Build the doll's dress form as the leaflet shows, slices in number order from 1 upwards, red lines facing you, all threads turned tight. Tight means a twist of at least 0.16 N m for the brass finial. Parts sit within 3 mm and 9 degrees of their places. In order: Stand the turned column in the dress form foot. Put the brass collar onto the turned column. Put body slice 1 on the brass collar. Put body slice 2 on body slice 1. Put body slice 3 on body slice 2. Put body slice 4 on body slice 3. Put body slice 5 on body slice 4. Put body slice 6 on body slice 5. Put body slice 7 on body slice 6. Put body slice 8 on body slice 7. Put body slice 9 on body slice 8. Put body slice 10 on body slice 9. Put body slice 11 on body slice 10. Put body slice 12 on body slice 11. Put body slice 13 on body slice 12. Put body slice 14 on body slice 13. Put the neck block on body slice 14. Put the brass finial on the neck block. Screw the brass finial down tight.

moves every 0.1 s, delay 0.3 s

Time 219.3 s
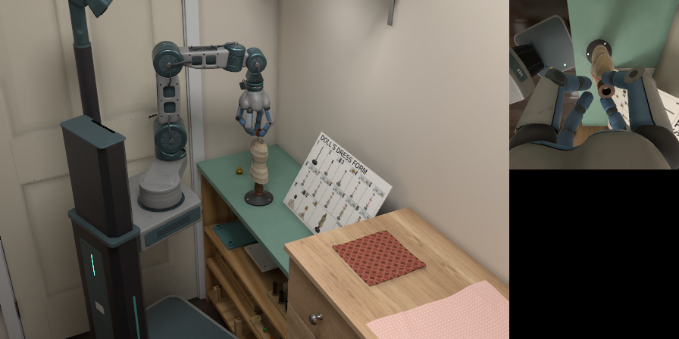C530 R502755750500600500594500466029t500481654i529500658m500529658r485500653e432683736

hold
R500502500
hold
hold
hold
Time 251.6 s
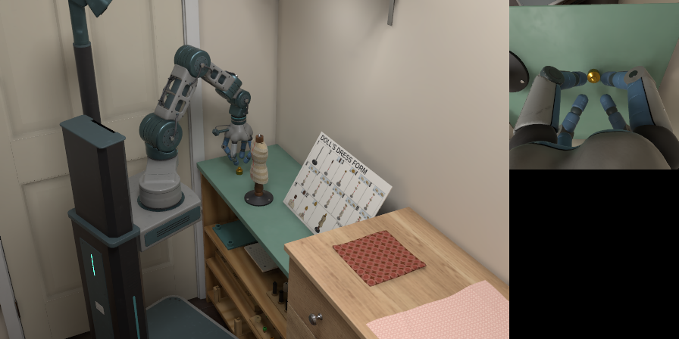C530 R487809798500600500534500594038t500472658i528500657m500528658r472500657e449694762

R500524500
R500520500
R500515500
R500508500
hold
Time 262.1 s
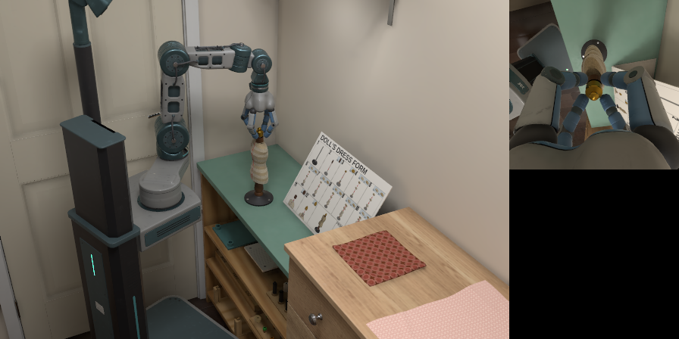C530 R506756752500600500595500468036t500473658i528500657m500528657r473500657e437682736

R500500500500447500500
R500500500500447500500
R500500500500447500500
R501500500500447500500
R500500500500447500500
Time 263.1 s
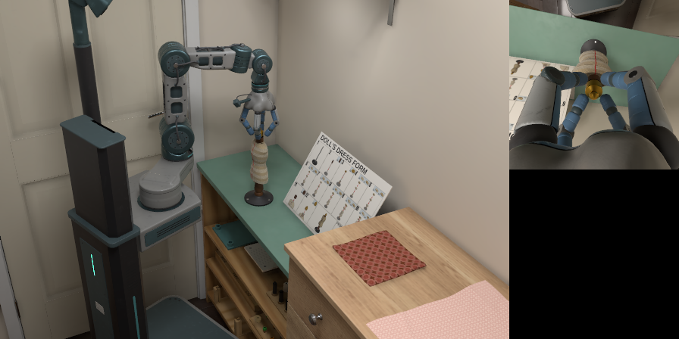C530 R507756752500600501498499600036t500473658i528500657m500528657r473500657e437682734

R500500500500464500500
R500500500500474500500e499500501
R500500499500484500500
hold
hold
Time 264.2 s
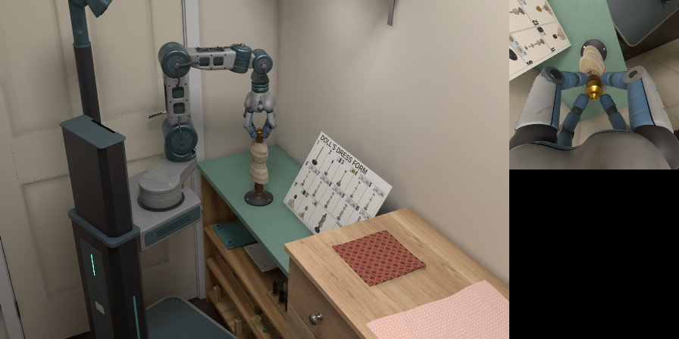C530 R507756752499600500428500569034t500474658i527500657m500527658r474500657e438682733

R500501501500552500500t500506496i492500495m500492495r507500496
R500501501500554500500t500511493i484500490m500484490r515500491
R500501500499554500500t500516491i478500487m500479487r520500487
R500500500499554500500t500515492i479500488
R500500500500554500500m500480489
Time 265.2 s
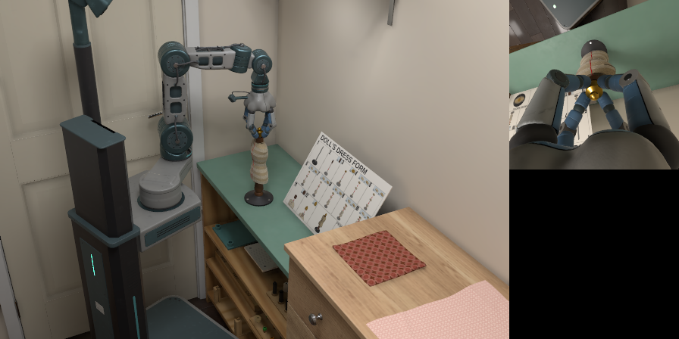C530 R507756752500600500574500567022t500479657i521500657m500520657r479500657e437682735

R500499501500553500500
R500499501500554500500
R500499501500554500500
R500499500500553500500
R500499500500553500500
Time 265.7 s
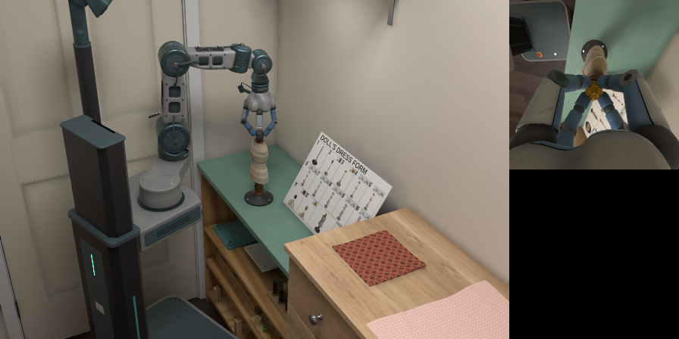C530 R507756752500600500597500477022t500480657i520500657m500521657r479500657e437683736

R500499500500554500500
R500499501500554499500
R500499501500554499500
R500499500500553500500
R500499500500553500500
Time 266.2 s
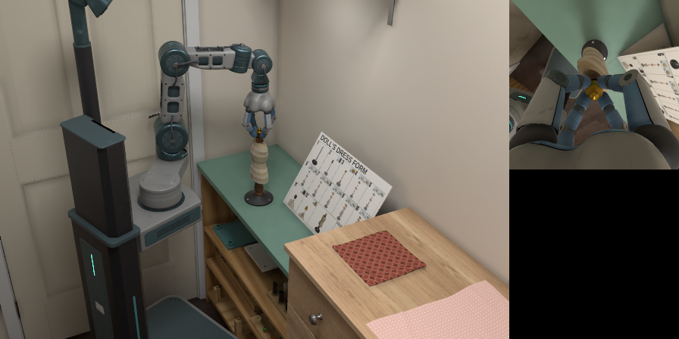C530 R507756752500600500537500407022t500480657i521500657m500521657r479500657e436683737

R500499500500554500500
R500499500500554500500
R500499500500554500500
R500499500500550500500
R500499500500532500500
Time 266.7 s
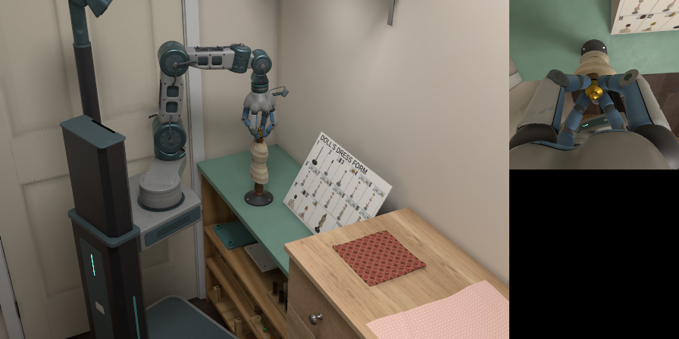C530 R507756752500600500444500417022t500480657i521500657m500521657r480500657e436683737

hold
R500499500500502500500
hold
hold
Rt500507497i490500495m500489495r510500495
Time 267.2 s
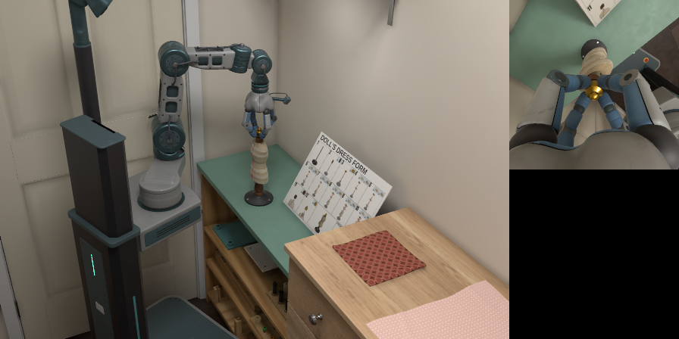C530 R507756752500600500412500452022t500480657i521500657m500521657r480500657e436683737

R500499500500496500500t500499500i499500500m500499500r500500499
R500499500500478500500t500498500i502500500m500502500r498500500
R500499500500459500500t500496500i504500500m500504500r496500500
R500499500500449500500t500495499i505500499m500506499r495500500
R500500500500447500500t500496500e500501502
R500501500500447500500m500503500
R499500500500447500500i501500500m500501500
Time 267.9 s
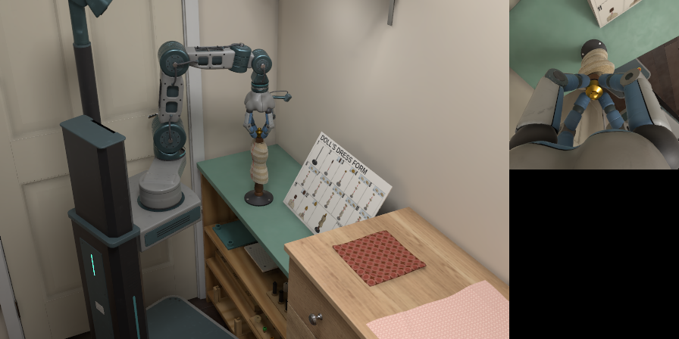C530 R507756752500600500437500422029t500476657i524500658m500524658r476500657e436683737

R500500500500446500500
R501500500500446501500
R500500500500447500500
R500500500500447500500
R500500500500446500500
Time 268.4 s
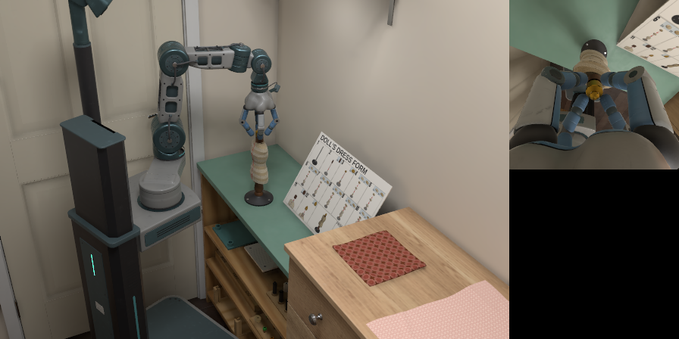C530 R507756752500600500528500404036t500473657i527500657m500528657r473500657e436683737

R500500500500446501500
R500500500500447501500
R500500500500447500500
R500500500500447500500e500500501
R501500499500447500500
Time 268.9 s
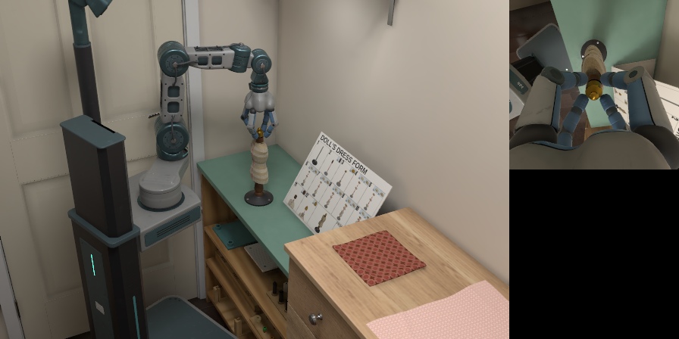C530 R506756752500600500595500469036t500473657i527500657m500528657r473500657e437683736

R500500500500447500500
R500500500500447500500
R500500500500447500500
R500500500500446500500
R501500500500446500500
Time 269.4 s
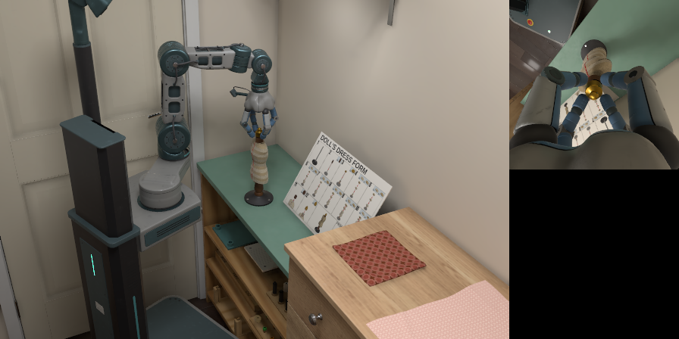C530 R507756752500600500580500560036t500473657i527500657m500528657r473500657e437682736

R500500500500447500500
R500500500500447500500e500500500
R500499500500447500500
R500499500500446500500
R500500500500450500500
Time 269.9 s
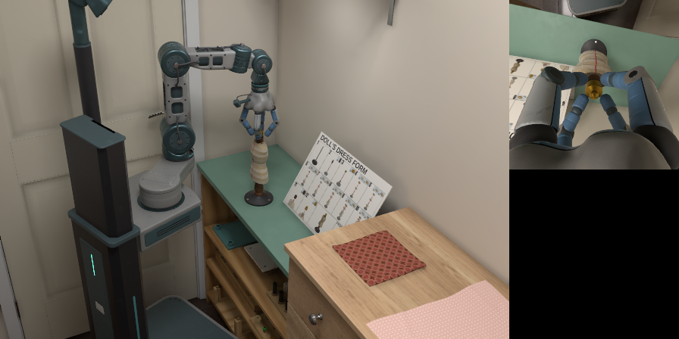C530 R507756752500600500497500600036t500473657i527500657m500528657r473500657e437682734

R500500500500468500500
hold
R500500500500498500500
hold
hold
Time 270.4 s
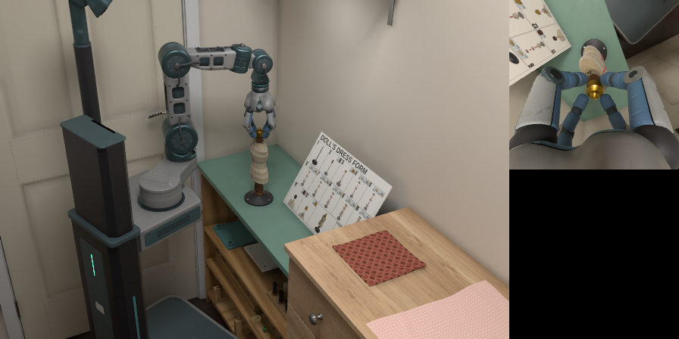C530 R507756752500600500428500570036t500473657i527500657m500528657r473500657e438682733

Rt500512500i489500500m500488500r511500500
R500500500500503500500
R500500500500521500500t500513500i489500500m500488500r512500500
R499501500500541500500t500504497i496500497m500496497r503500498
R499502500500552500500t500509494i487500493m500487492r511500493
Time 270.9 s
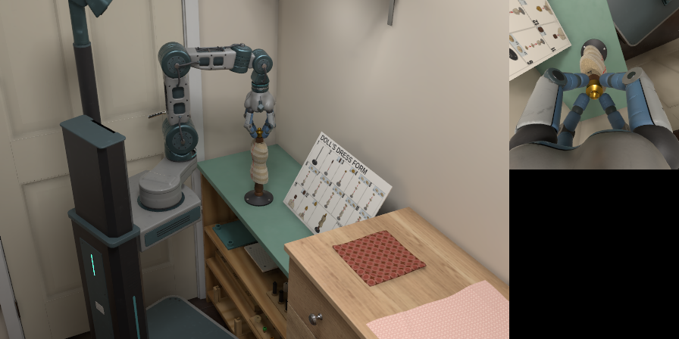C530 R507756752500600500429500570024t500479659i522500658m500522658r479500658e438682733

R500502501500555500500t500514490i480500488m500480487r519500488
R500500501500554500500t500515492i479500489m500479488r520500489
R500500501500554500500
R500499501500554500500
R500499501500554500500
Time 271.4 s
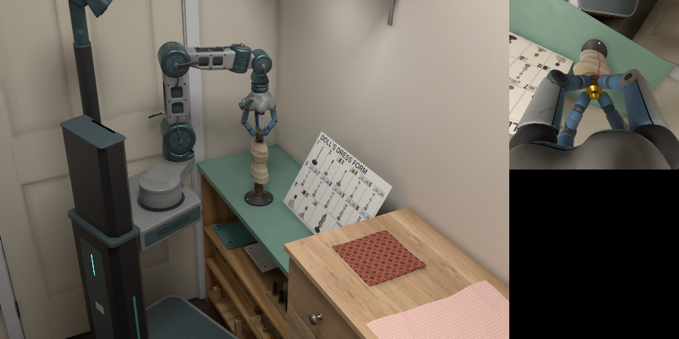C530 R507756752500600500507500600022t500480657i521500657m500521657r480500657e437682734

R500499501500553500500
R500499501500553500500
R500499501500553500500
R500499501500554500500
R500499501500554500500
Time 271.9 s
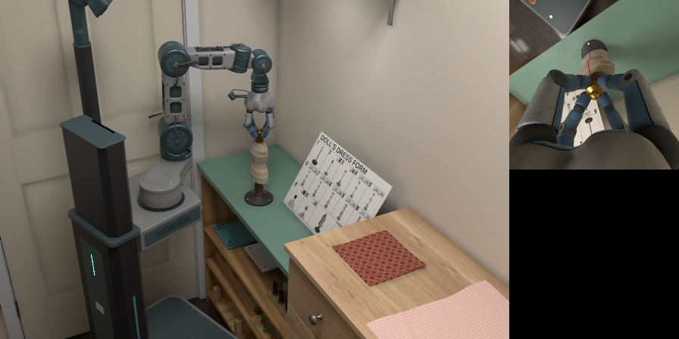C530 R507756752500600500586500551022t500480657i521500657m500521657r480500657e437682736

R500499501500553500500
R500499501500553499500
R500499501500553499500
R501499501500554500500
R501499501500554500500
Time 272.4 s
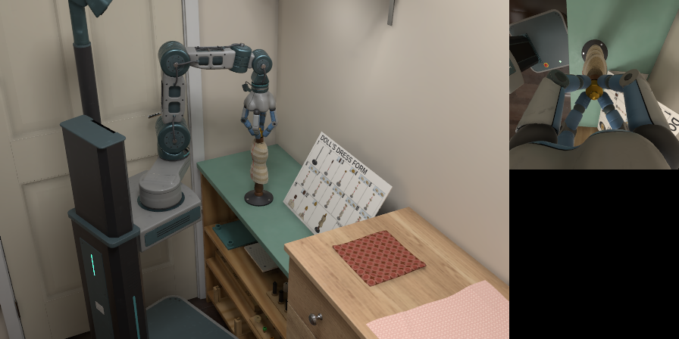C530 R506756752500600500591500458022t500480657i521500657m500521657r480500657e437683736

R501499501500553500500
R500499501500553499500
R501499500500554499500
R501499500500554499500
R501499500500554500500
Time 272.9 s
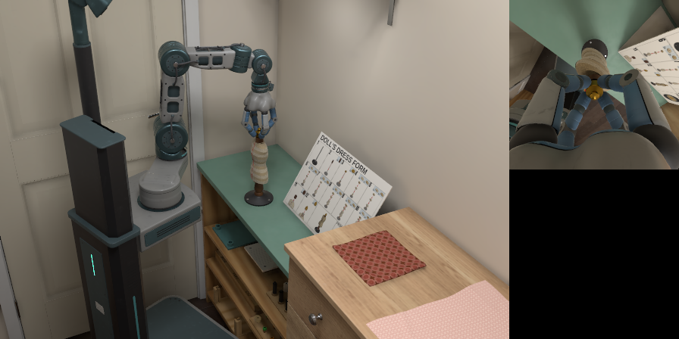C530 R506756752499600500518500402022t500480657i521500657m500521657r480500657e437683737

R500499500500554500500
R500499500500553500500
R500499500500550500500
R500499500500532500500
R500499500500513500500
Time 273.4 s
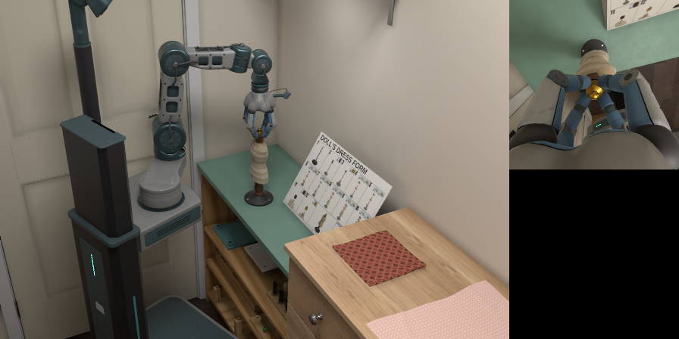C530 R506756752500600500429500430022t500480657i521500657m500521657r480500657e436683737

Rt500512494i482499490m501483491r516499491
Rt500510495i485499492m501486493r513499493
Ri485499492m501486493r513499493
Rt500510496i485499493r513499494
Ri485499493r513499494
R500498500
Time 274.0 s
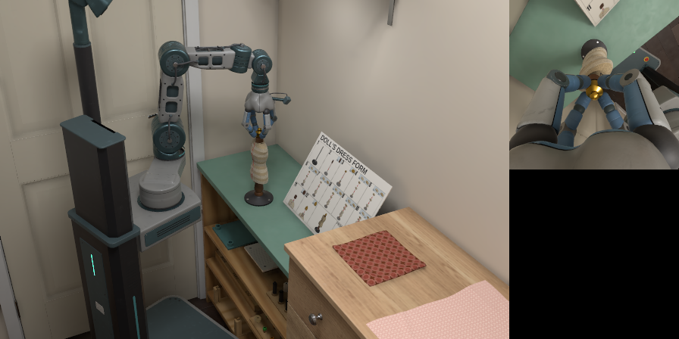C530 R507756752500600500412500453023t500480658i521500657m500521657r480500657e437683737

hold
R500498500
Rt500512494i483499491m501484492r515499492
Rt500513494i481499490m501481491r517499491
Rt500514493i479499489m501479490r519499490
Rt500507497i489500495m500489495r510500495
Rt500499500i501500500m500501500r499500500
R500498500500488500500t500498500i502500500m500502500r498500500
R500498500500468500500t500496500i504500500m500504500r496500500
R500499500500453500500t500494500i505500500m500505500r494500500
R500501500500447500500r496500500e499501502
R500501499500446500500i502500500m500502500
R499500500500446500500r499500500
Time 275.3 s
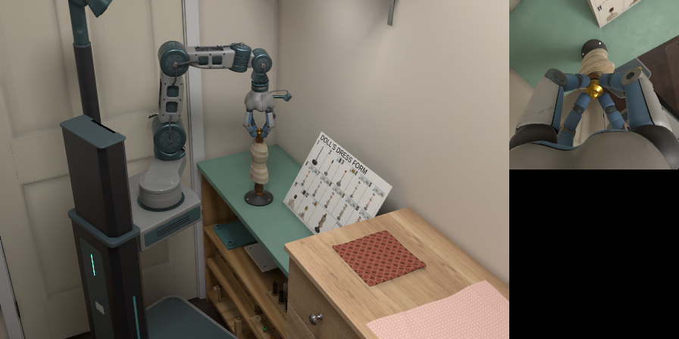C530 R507755752500600500436500423032t500475658i526500657m500525658r475500657e436683737

R500500500500447500500
R500500500500447500500
R500500500500446500500
R500500500500446500500
R501500499500447501500
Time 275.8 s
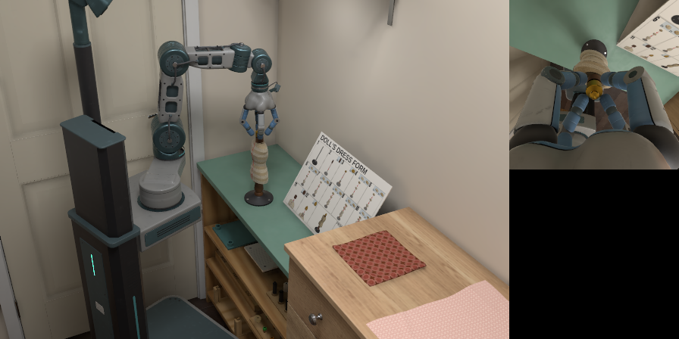C530 R506755752500600500527500404036t500472658i528500657m500527658r473500657e436683737

R500500500500447501500
R500500500500446500500
R500500500500446500500
R500500500500447500500
R500500500500447500500e500500502
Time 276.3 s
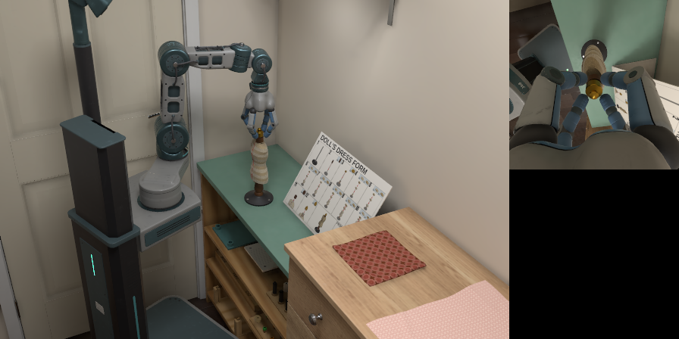C530 R507755752500600500595500468036t500472658i528500657m500527658r473500657e436682736

R500500500500447500500
R500500500500446500500
R501500500500446500500
R501500500500447500500
R499499500500447500500
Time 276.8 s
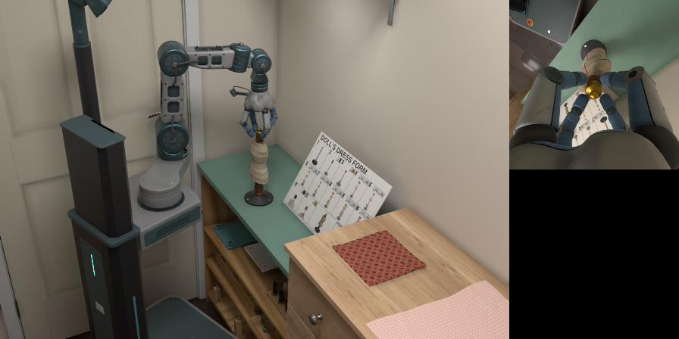C530 R506755752500600500580500560036t500472658i528500657m500527658r473500657e436682736

R499500500500446500500
R500500499500446500500
R500500500499447500500
R500500500499447500500
R500500500500446500500e500501499
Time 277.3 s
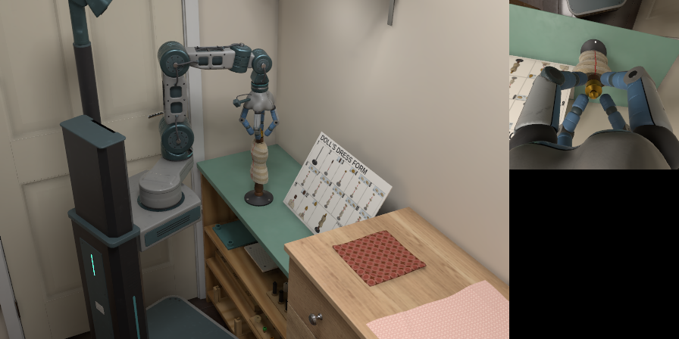C530 R506755752500600501496499600036t500472658i528500657m500527658r473500657e437682734

R500500500500458500500
R500500500500479500500
hold
hold
hold
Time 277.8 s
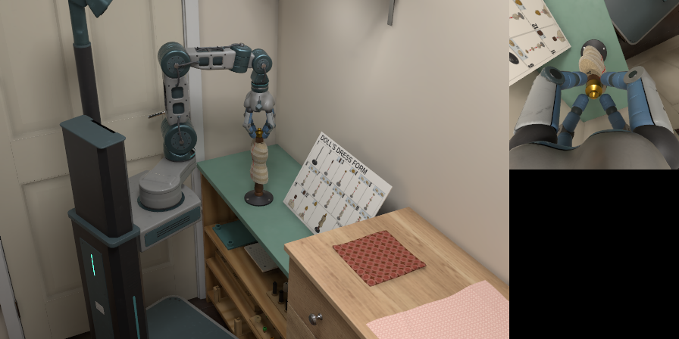C530 R506755752500600500428500569036t500472658i528500657m500527658r473500657e437682734

R500500500500500500500
hold
Rt500513500i488500500m500487500r511500500
hold
R500500500500511500500t500513499i488500500m500487499r512500500
R500500500500532500500t500505497i495500497m500494496r503500498
R500501500500548500500t500510493i487500492m500485491r512500493
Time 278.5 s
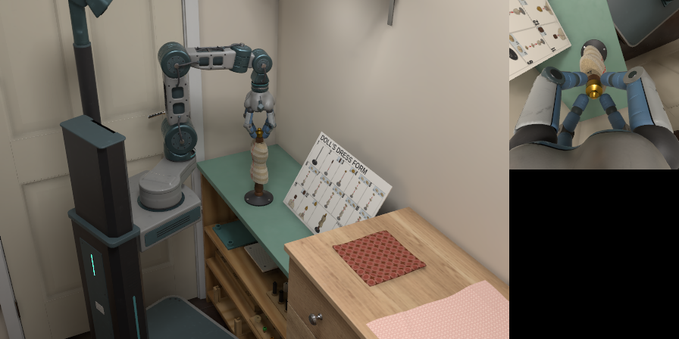C530 R507756752500600500428500569025t500478659i523500658m500522658r478500658e437682734

R500501501500554500500t500515491i479500487m500478487r519500488
R500500500500554500500t500516491i478500487m500477487r521500488
R500499500500553500500i479500488r520500489
R500499500500553500500
R500499500500554500500
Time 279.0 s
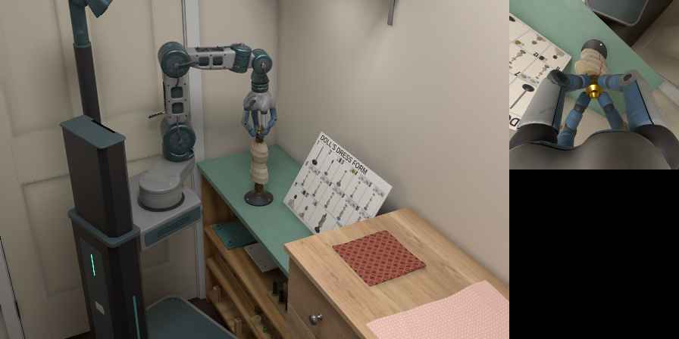C530 R507756752500600500487500599022t500479658i521500658m500520658r480500657e437682735

R500499500500554500500
R500499501500554500500
R500499501500554500500
R500499501500553500500
R500499500500553500500
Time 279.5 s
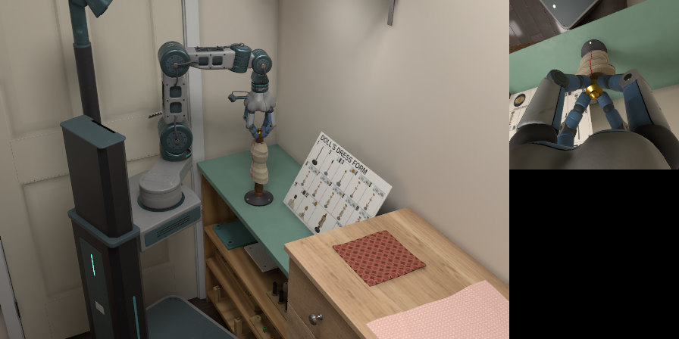C530 R507756752500600500574500567022t500479658i521500657m500520658r480500657e437683736

R500499500500553500500
R500499501500554500500
R500499501500554500500
R500499501500553500500
R500499500500553500500
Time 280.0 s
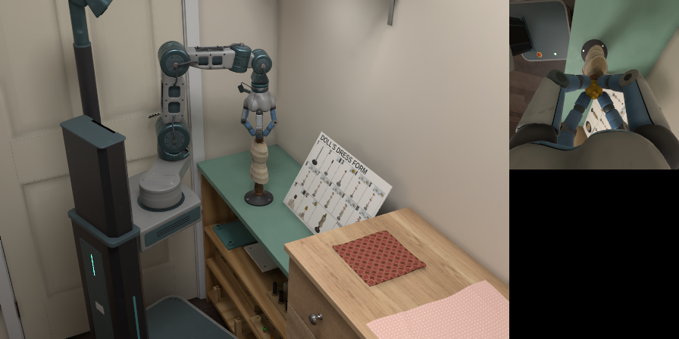C530 R507756752500600500597500477022t500479658i521500657m500520658r480500657e437683736

R500498500500553499500
R500498501500554499500
R500499500501554500500
R500499500501553500500
R500498500500553500500
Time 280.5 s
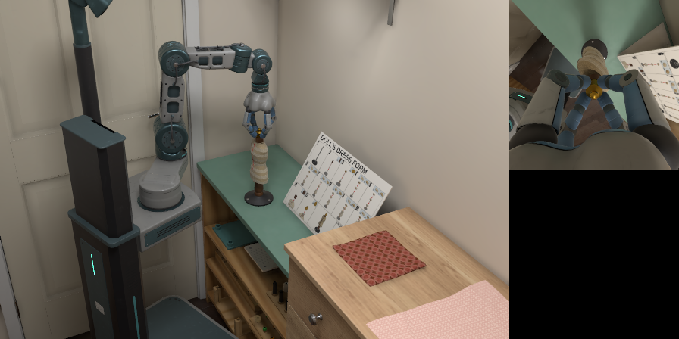C530 R506756752500600499537499407022t500480657i521500657m500521658r480500657e436683737

R500498501500554500500
R500499500500554500500
R500498500500554500500
R500498500500542500500t500515493i479500489
R500498500500521499500
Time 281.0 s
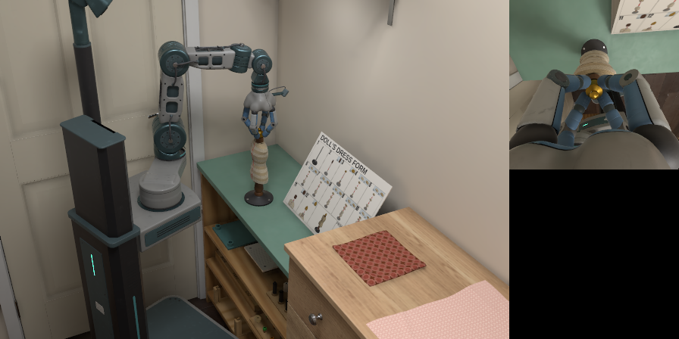C530 R506756752499600500444500417022t500480657i521500657m500521658r480500657e436683737

R500498500500506499500
hold
hold
hold
hold
